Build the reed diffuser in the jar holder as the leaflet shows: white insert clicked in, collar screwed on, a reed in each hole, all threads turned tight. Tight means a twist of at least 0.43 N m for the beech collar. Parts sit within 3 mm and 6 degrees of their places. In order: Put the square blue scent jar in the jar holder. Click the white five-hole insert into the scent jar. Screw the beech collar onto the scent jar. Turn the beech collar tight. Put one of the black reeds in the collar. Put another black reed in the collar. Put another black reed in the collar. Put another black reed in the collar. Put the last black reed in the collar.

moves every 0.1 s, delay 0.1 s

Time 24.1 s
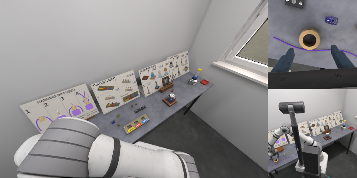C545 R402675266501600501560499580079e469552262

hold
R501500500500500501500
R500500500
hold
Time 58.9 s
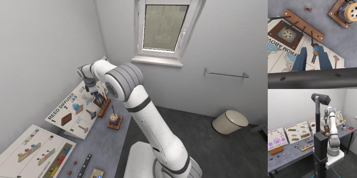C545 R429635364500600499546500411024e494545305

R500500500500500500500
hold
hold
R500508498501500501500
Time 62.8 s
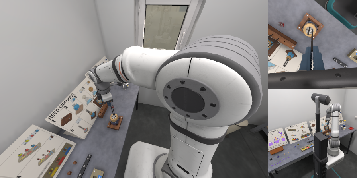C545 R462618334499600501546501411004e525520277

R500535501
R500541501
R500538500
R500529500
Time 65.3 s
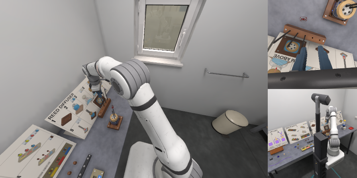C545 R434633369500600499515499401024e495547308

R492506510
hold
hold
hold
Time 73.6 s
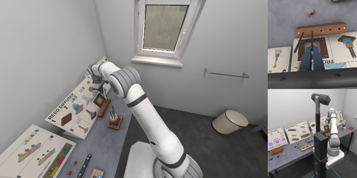C545 R432642382497600500475500403004e493555316

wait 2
R500488500
R501475499
R503461497
R506455493
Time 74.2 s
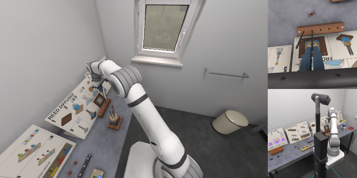C545 R433633382497600501475500403004e495552314

R514459481499500499500
R522467468
R526473460499500499500
R527476458
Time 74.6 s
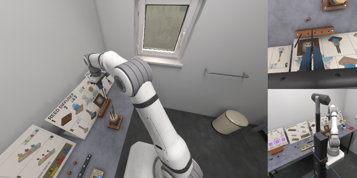C545 R441618370497600500475499403004e503538304

R528479459499500498500
R529481459
R529487458
R528493458499500499500
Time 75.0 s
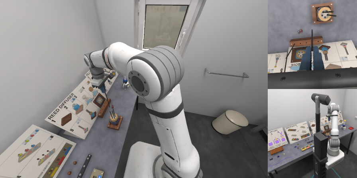C545 R451611355498600500475499403004e513529292

R522501467
R515506478499500499500
R507506490
R502502497
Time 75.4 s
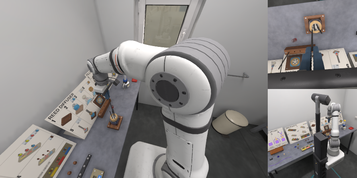C545 R460612342500600499475499403004e522522281

hold
hold
R499507499
R499514498
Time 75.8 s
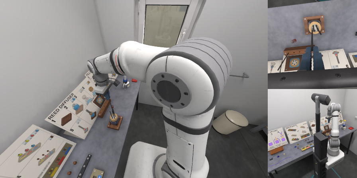C545 R460612342500600499475499403004e522522281

R499517499
R499516500
R500519499
R500526499
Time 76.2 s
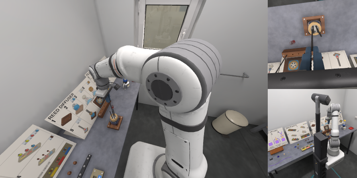C545 R459621342500600498475498403004e520523283

R500535499
R500542499
R500538499
R500528499
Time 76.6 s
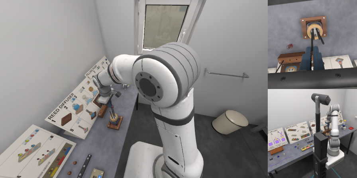C545 R459635341500600499475499403004e516525287

R500515499
R500505500
hold
hold
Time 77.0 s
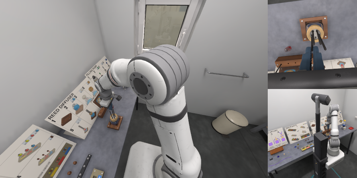C545 R459640342500600499475499403004e513527289

R500501500499500500510
R500501500499500500509
hold
hold
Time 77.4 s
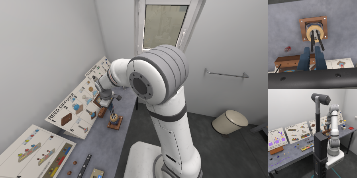C545 R459641341500600498475498403013e513527290

R500493500
R500482500
R496476508501500500511
R490475522
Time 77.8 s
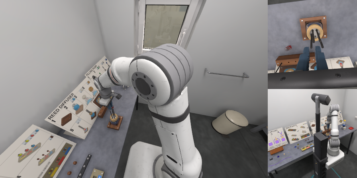C545 R459635343500600499475499403013e515526288

R483483535
R479494543
R477501545
R477503546
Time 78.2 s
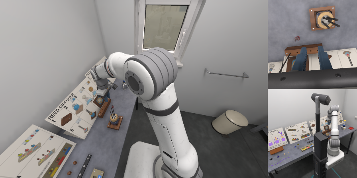C545 R452630357500600498475498403024e510530295

R478503546
R478503546501500500500
R477504546
R477505545
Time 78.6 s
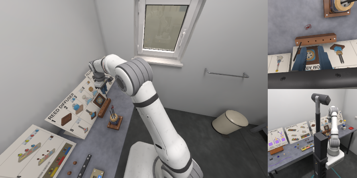C545 R442631376500600499475499403024e501543308

R481507538501500501500
R487509526
R493507514
R497503506
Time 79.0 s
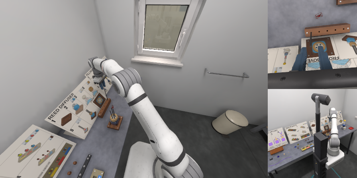C545 R435635390500600499475499403024e494558320

hold
hold
hold
R499508500501500501500
R499515499501500503500
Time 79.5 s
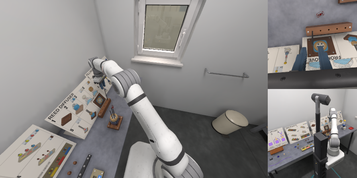C545 R435635391500600499475499403024e493560321

R499517499
R500513500500500501476
R500509500
R500505500
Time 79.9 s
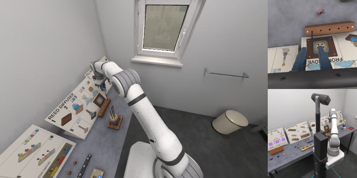C545 R434641391497600500475499403024e493560321

hold
hold
hold
hold
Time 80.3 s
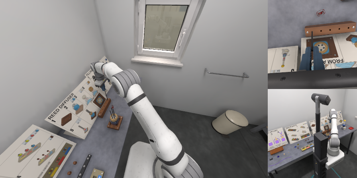C545 R434643391497600500475499403004e493561321

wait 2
R500489500
R501476499
R502462498
R504457494
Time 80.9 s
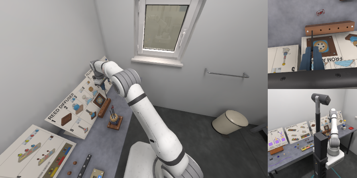C545 R434636391497600500475499403004e495558320

R509462481500501499500
R514470466
R517476457500500499500
R518480455499499498500
